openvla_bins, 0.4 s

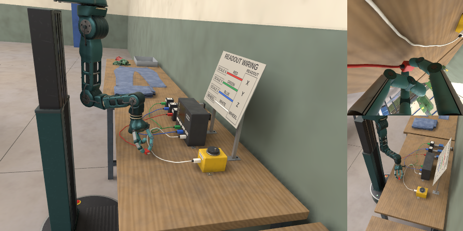R -137 162 1146, 32 92 -22, 50 -36 -79, 28, tips 0 29 106, 16 9 154, -17 10 154. Base. Camera 620, 9 -93 -37

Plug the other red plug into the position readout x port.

129 120 125 126 129 126 23 128 128 128 128 128 128 128 128 128 128 128 128
